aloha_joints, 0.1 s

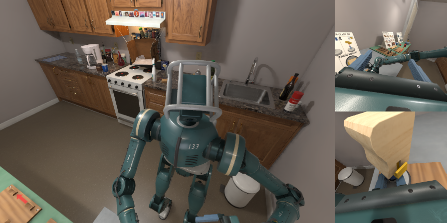R joints 58 -3 -73 52 -67 50 -75, 473 216 886, -16 87 -46, 98 18 0, 21. L joints -12 58 18 135 -58 39 -47, 375 179 1139, 46 -89 -3, -89 -46 0, 101. Torso joints 414. Base. Camera 516 122 1698, -73 -34 -59, -42 91 1
[-0.216, 1.018, 0.316, 2.365, -1.010, 0.675, -0.817, 0.92, 1.007, -0.060, -1.280, 0.905, -1.166, 0.874, -1.301, 0.19, 0.414, 0.000, 0.000, 0.000]

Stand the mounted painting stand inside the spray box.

[-0.217, 1.018, 0.316, 2.365, -1.011, 0.675, -0.817, 0.92, 1.053, -0.009, -1.287, 1.016, -1.176, 0.870, -1.201, 0.00, 0.414, 0.000, 0.000, 0.000]
